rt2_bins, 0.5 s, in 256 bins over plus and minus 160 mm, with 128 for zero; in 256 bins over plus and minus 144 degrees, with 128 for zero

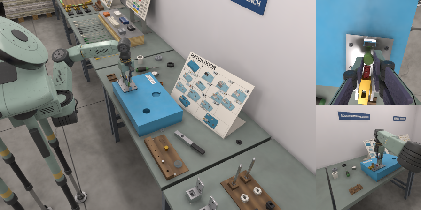R 637 202 145, 0 2 -100, -100 -10 0, 17. Base. Camera 258 -981 1042, 33 67 -67, 90 -45 0

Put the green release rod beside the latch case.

0 128 128 119 128 128 128 231 128 128 128
